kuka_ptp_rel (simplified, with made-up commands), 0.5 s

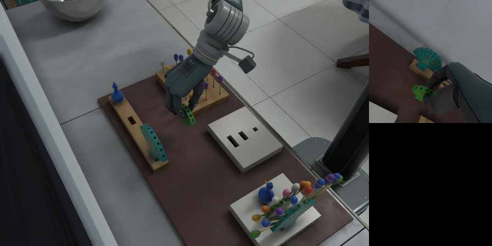R joints 80 45 -81 98 51 -70 58, 633 -138 975, 2 0 -100, 100 0 2, 7, tips 15 36 124, 24 57 126, 7 58 125, -10 41 56, -22 41 51. Torso joints 699. Base. Camera 905 301 1585, -32 -52 -79, -85 53 0

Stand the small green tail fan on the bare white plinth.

PTP_REL {A1 -0.45, A2 -4.33, A3 -1.22, A4 15.90, A5 -4.93, A6 -12.45, A7 16.29}
GRIP(0.0)
SET_ring({ring_x 0.1, ring_y 1.7, ring_z -0.5})
SET_torso({t1 1.1})
